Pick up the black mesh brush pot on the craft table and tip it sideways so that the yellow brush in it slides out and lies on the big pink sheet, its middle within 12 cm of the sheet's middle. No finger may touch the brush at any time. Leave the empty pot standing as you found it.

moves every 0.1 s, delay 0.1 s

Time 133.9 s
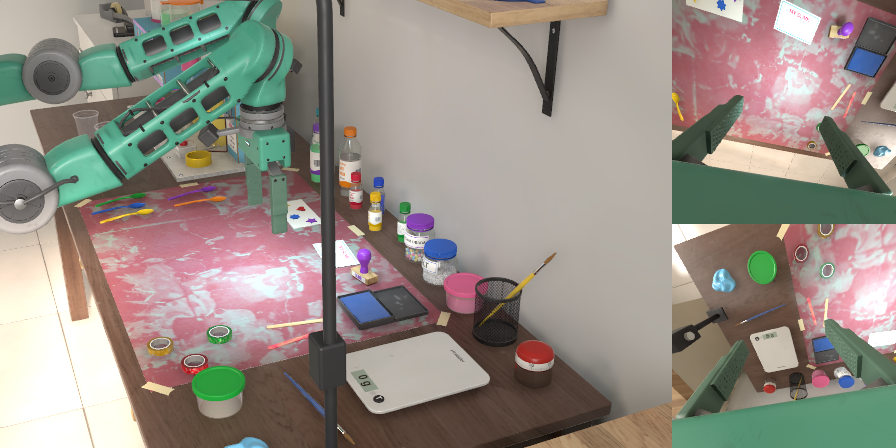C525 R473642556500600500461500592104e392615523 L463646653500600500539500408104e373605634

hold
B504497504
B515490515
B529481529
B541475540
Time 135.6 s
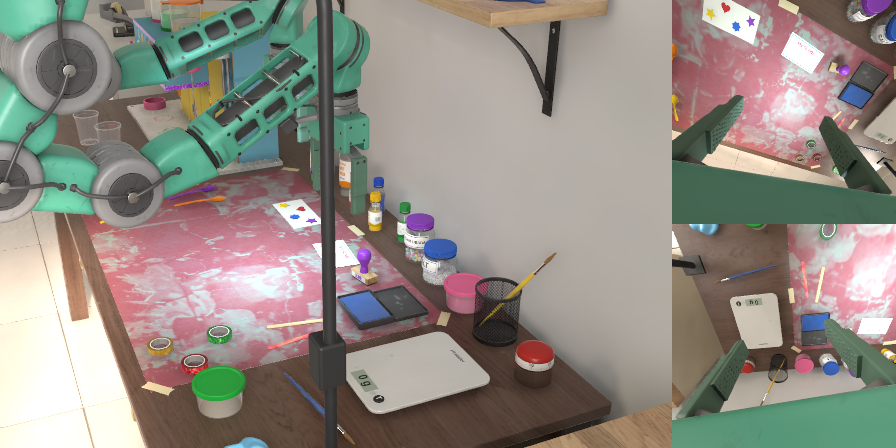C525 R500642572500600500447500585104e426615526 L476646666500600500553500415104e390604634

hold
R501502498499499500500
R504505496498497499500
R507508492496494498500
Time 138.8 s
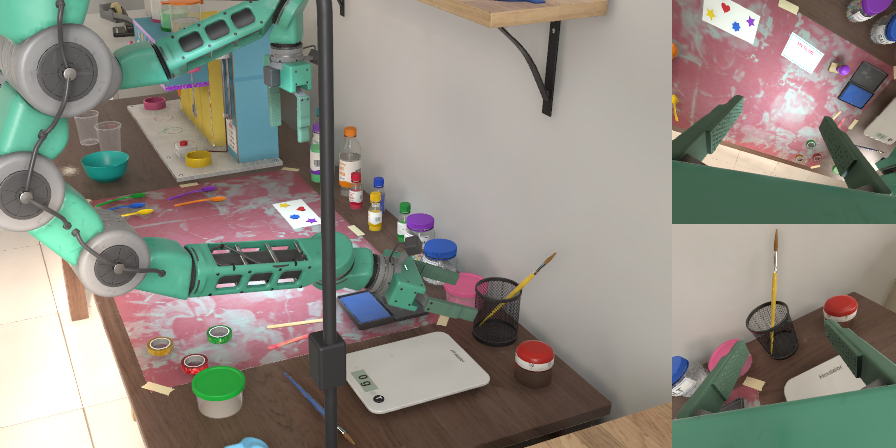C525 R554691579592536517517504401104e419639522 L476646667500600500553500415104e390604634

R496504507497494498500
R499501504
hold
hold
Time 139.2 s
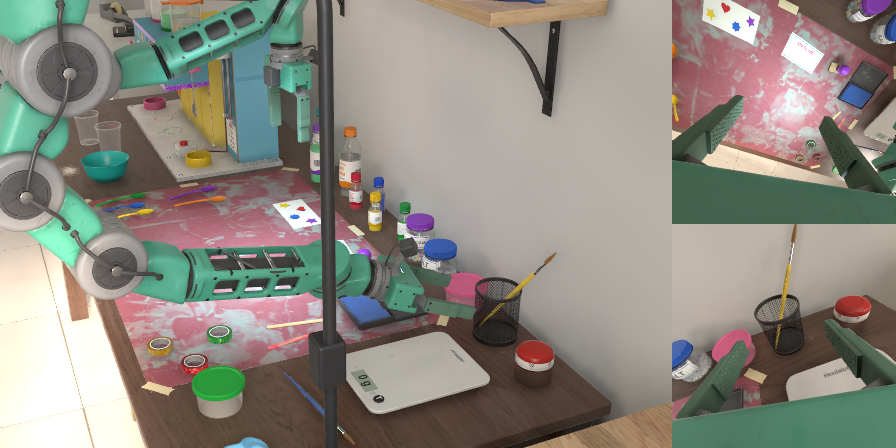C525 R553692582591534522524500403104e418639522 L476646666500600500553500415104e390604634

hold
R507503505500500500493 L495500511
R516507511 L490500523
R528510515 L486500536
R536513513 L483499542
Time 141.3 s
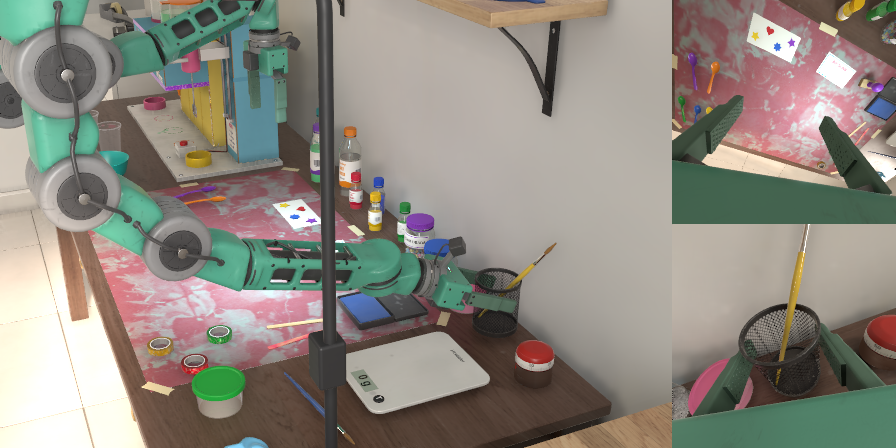C525 R574694589591534522524500403079e439638533 L463646696500600500553500415104e387602644

R492456498
R485464496
R480474495
R485488497
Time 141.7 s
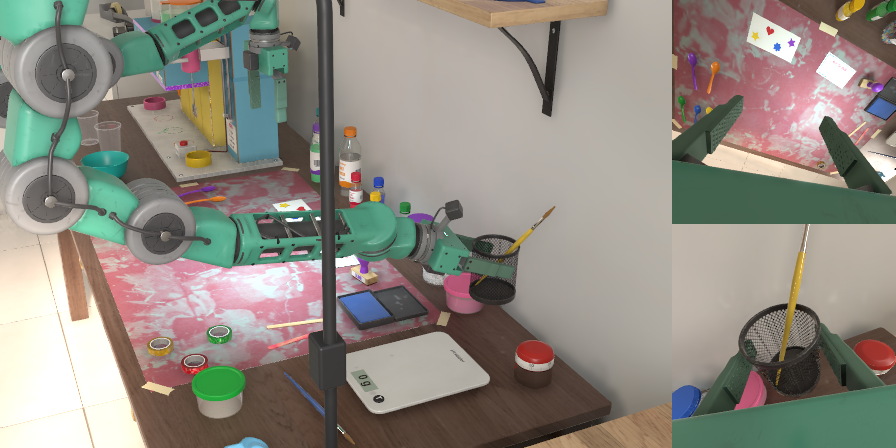C525 R571677588591534522524500403079e433630530 L463646696500600500553500415104e387602644

hold
hold
hold
R488498506499500500500
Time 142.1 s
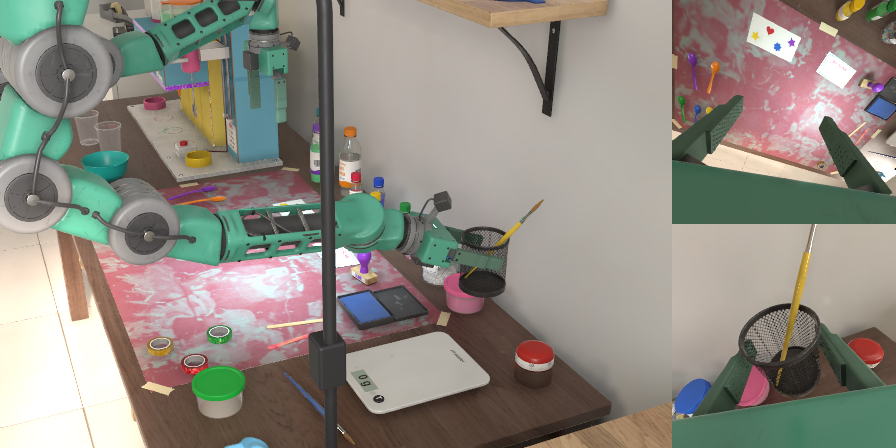C525 R567674588591534522524500403079e429629528 L463646696500600500553500415104e387602644

R474497513497499499500
R460496521494498498500
R453496525492498498500
R450496527490497498500
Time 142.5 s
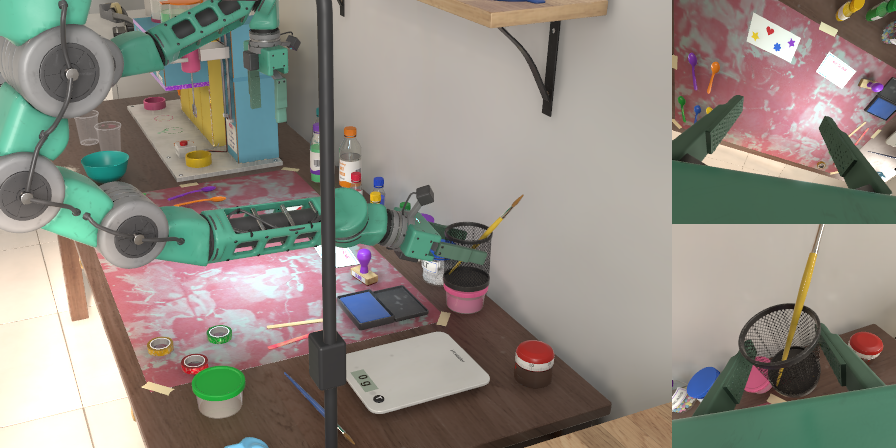C525 R558674592591534522525495403079e424630526 L463646696500600500553500415104e387602644

R450498527489496497500
R450499527487496497500
R450500527487496497500e490497494
R450500528487496497500e493496496
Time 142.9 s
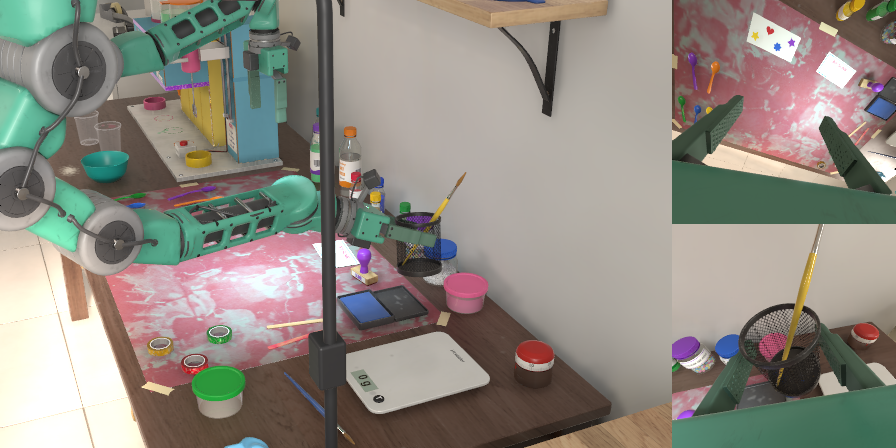C525 R537673603592534521529479407079e416631522 L463646696500600500553500415104e387602644

R449503528487496497500e496496498 Le500500500
R449506528487496497500
R449508528487496497500
R451509528488496498500
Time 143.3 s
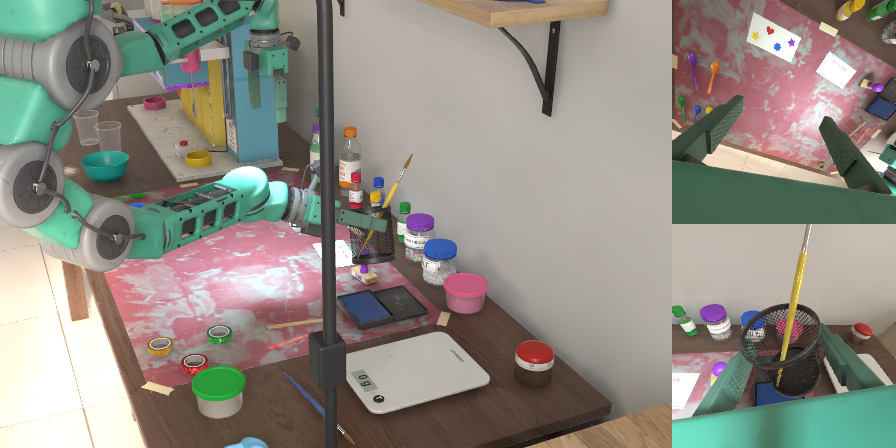C525 R516673614592534519533461414079e414629521 L463646696500600500553500415104e387602644

R451512527488496498500
R450513527488496498500
R451515527488496498500
R451515528489496498500
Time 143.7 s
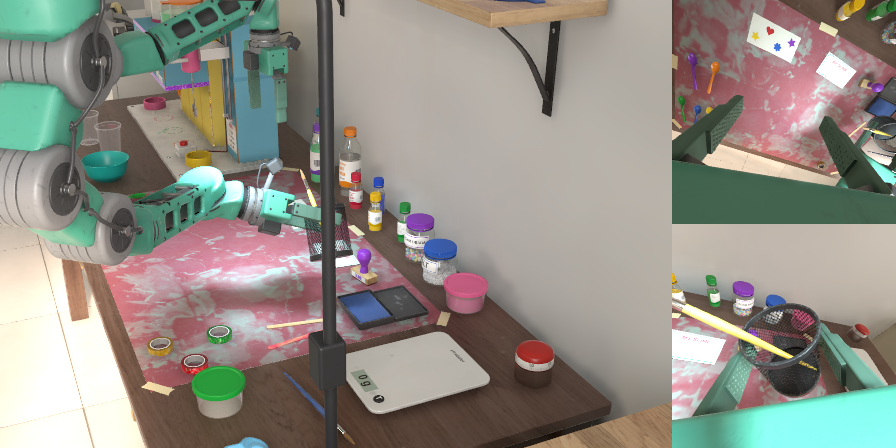C525 R495678625592534519535446424079e414630525 L463646696500600500553500415104e387602644

R452517527488496498500
R453517527487495498500
R455517527486495497500
R462516526484494497500
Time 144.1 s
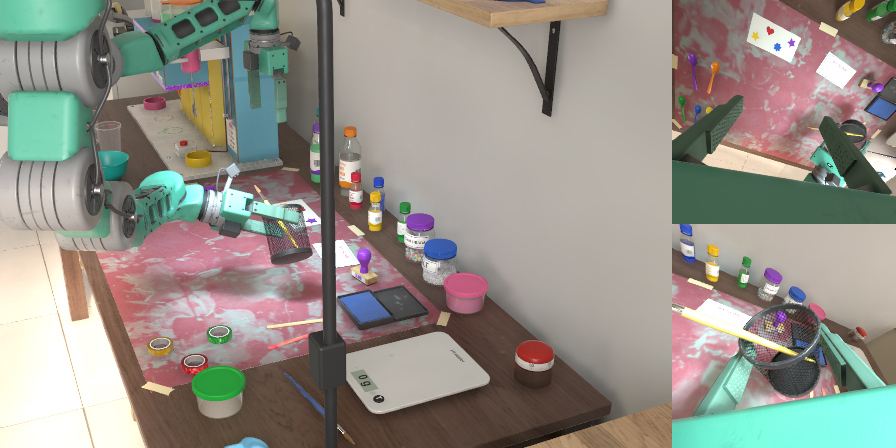C525 R476684636592534518537433436079e413630536 L463646696500600500553500415104e387602644

R471515524483494497500
R482513520482493497500
R490511516481493497500
R495509512481493497500
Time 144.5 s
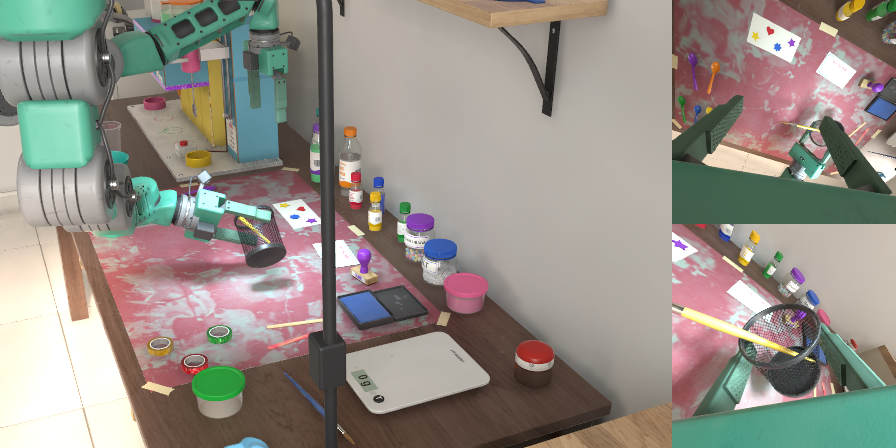C525 R463690646593534518538418457079e410629549 L463646696500600500553500415104e387602644

R496507510481493497500e498500513
R497505509482493497500
R498504507482493497500
R499502506482493497500
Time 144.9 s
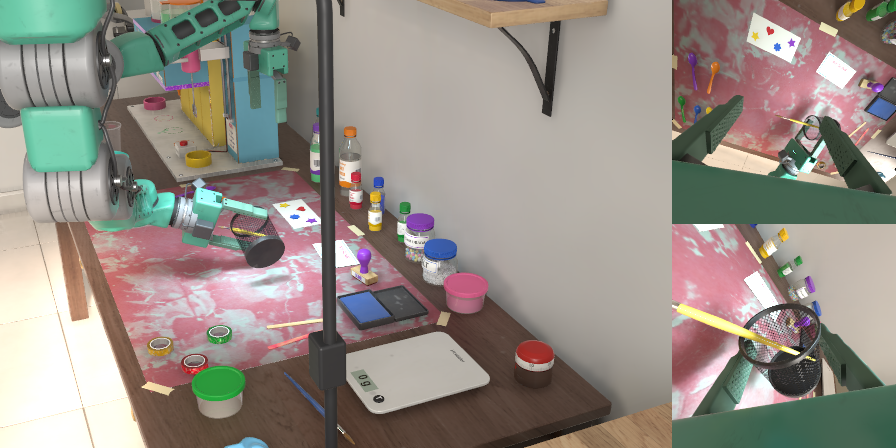C525 R461694650592534517537408485079e409628556 L463647696500600500553500415104e387603644

R499502505482493497500e499502504 Le500499500
R500501503482493496500
R502502500482493496500
R504502497482493496500
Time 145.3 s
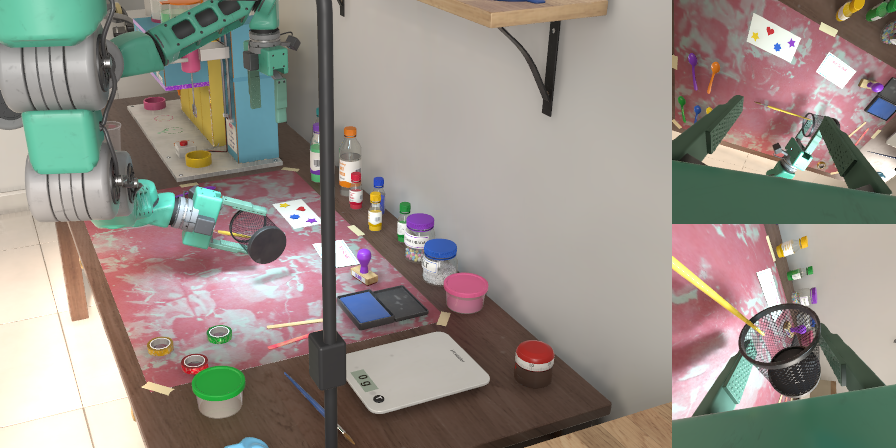C525 R461695652592534518532406513079e409628558 L463646696500600500553500415104e387603644

R507504493481493496500
R510505486481493496500
R515506478482494497500
R521506469486495497500
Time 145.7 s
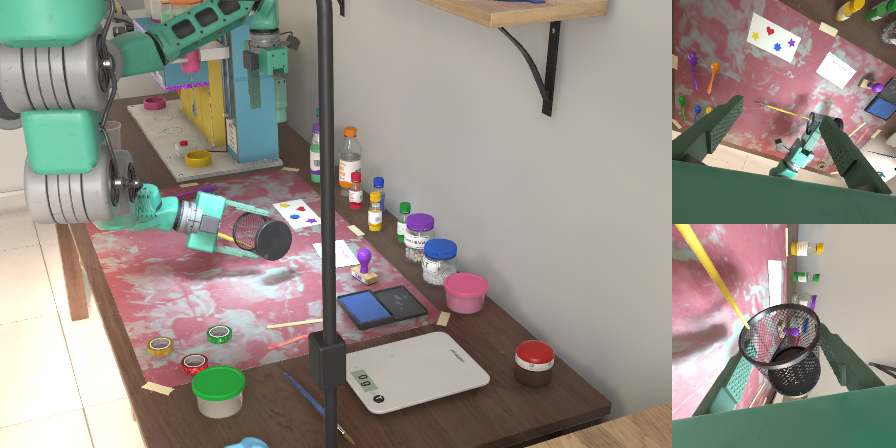C525 R463696650592534518525412540079e410627556 L463646697500600500553500415104e387603644

R525505463490496498500
R525504462494498498500
R520502468
R512501482
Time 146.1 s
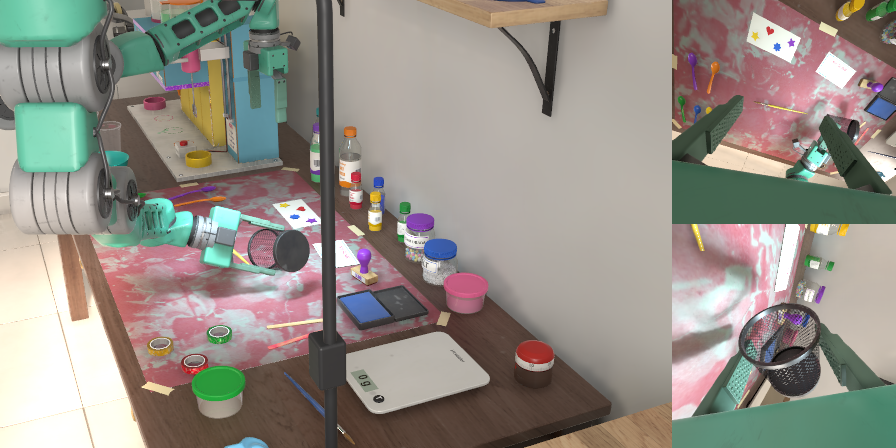C525 R472698636592535518520419555079e413629543 L463646696500600500553500415104e387603644

hold
hold
hold
hold
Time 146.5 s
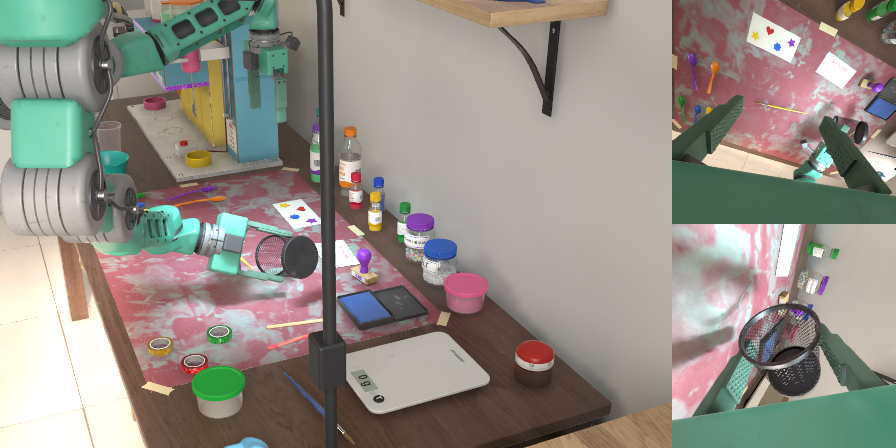C525 R475699631592534518519419555079e413629538 L463646696500600500553500415104e387603644

hold
R506489498504501501500
R513478495508503502500
R521468491513505503500
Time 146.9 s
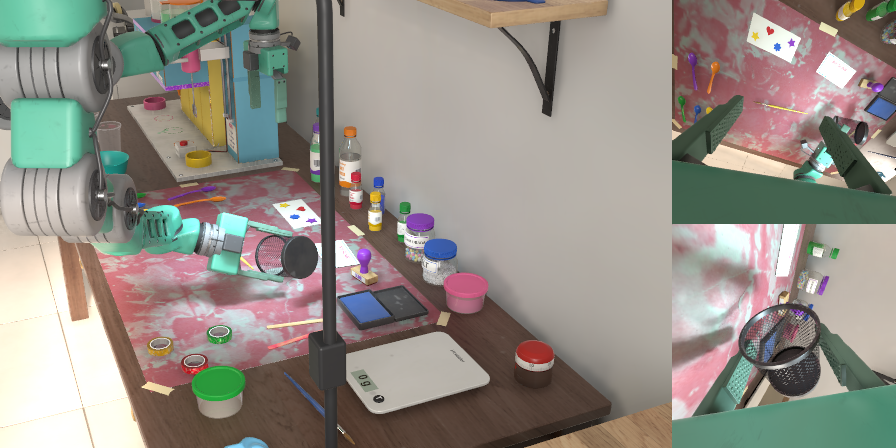C525 R476697631592534518520418553079e413629537 L463646697500600500553500415104e387603644

R525465488516506503500
R526467488519506503500
R525475488519507503500
R524483488519507503500
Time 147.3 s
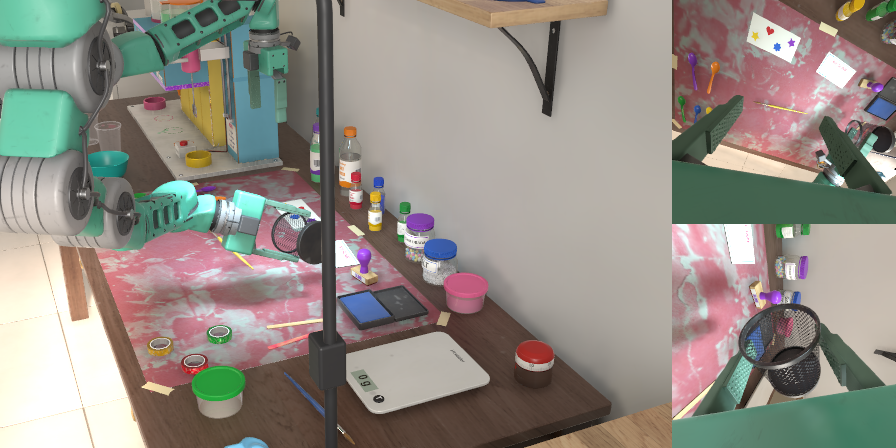C525 R485684627592535519528410532079e414626528 L463646696500600500553500415104e387603644

R524486489519507503500
R524489488519507503500
R523491489518507503500
R523493489518507504500
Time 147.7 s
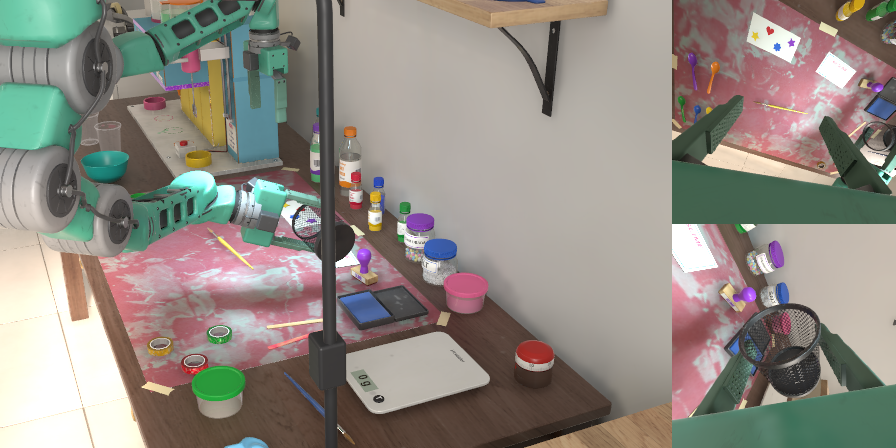C525 R495678622592534519534406504079e414626523 L463646696500600500553500415104e387603644

R523494488519507504500
R524494487519507504500
R525495488519506503500
R528495488519506503500
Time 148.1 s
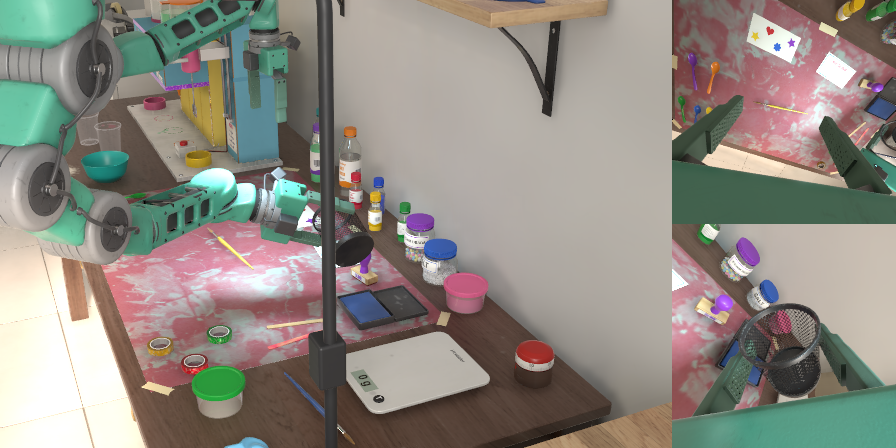C525 R505676617592535519539411475079e413627521 L463646696500600500553500415104e387603644

R529496487518507504500
R530496486519507504500
R531496487519507504500
R533498486519507504500
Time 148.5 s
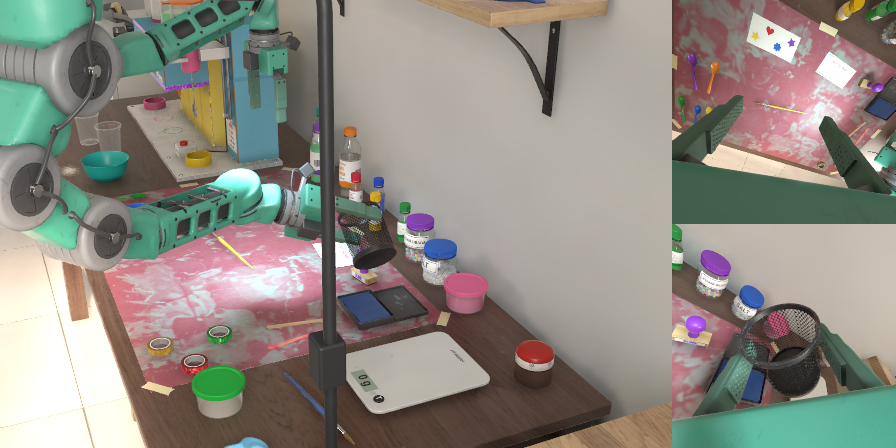C525 R517674612592534520540424449079e413629520 L463646696500600500553500415104e387603644

R535497486518507504500
R537499485519506504500
R538500484519506504500
R541501483519507504500e512501509
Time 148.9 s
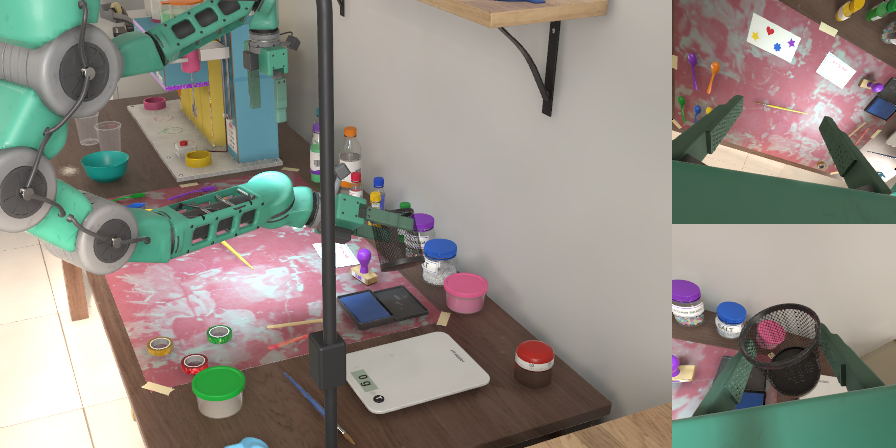C525 R531673606592534521538443427079e415630522 L463646696500600500553500415104e387603644

R542500484518507504500
R543501484518506504500
R543504483518506504500
R545507482519507504500
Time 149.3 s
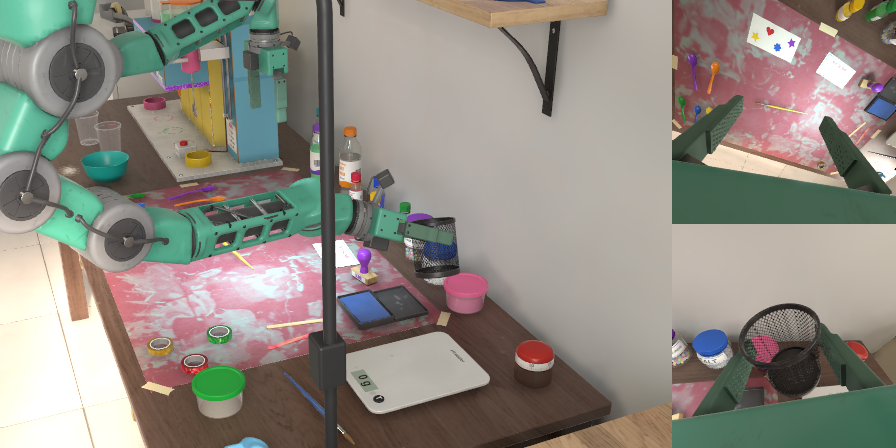C525 R548674600591534521533467412079e421631526 L463646696500600500553500415104e387602644

R545510483519507504500
R542519484516506504500
R537529485513504503500
R525539489507502502500
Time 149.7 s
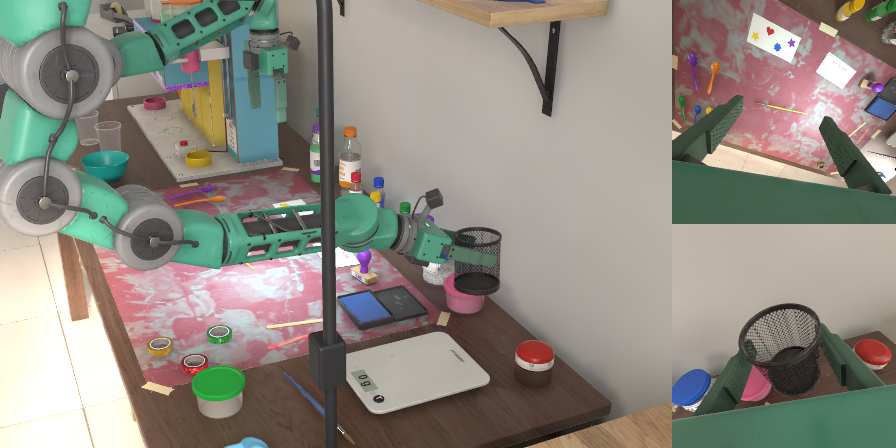C525 R567678593592534522525493404079e431633530 L463646696500600500553500415104e387602644

R513543494
R504540498
R500533500
R500522500500500500500
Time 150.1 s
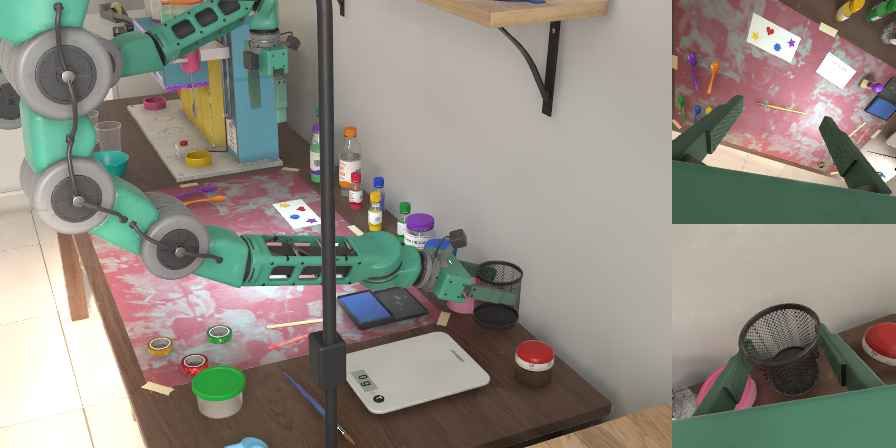C525 R574694589591534522524500403079e439639533 L463646696500600500553500415104e387602644

R500513500
R500505500
hold
hold
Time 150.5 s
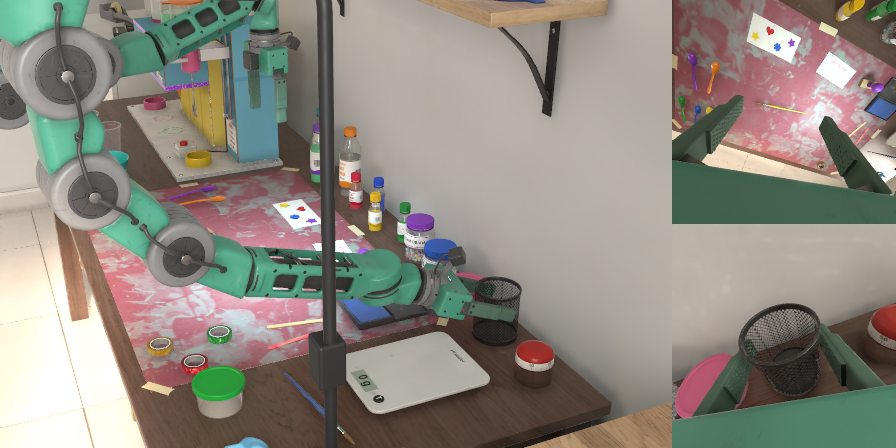C525 R574701589591534522524500403079e440641533 L463646696500600500553500415104e387602644

hold
R500501500500500500521
hold
hold
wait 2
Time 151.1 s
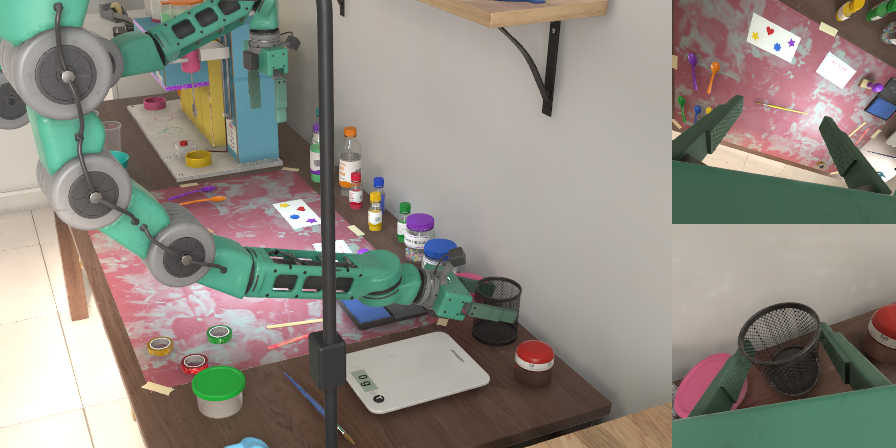C525 R574701589591534522524500403089e440641533 L463646696500600500553500415104e387602644

hold
R499500500
R493498499
R486495497
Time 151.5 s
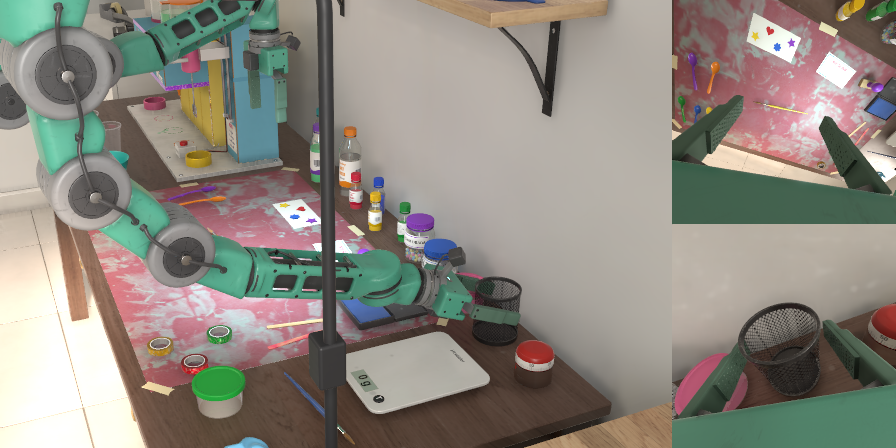C525 R574701589591534522524500403100e440641533 L463646696500600500553500415104e387602644

R475491494
R466488491500500500505
R461486490
R462486491
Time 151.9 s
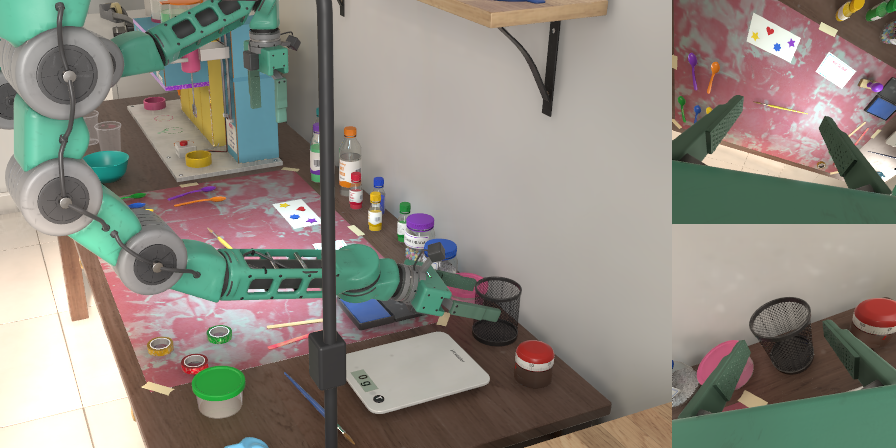C525 R563697586591534522524500403100e431642529 L463646696500600500553500415104e387602644

R469487492
R476490494
R487494497
R495497499
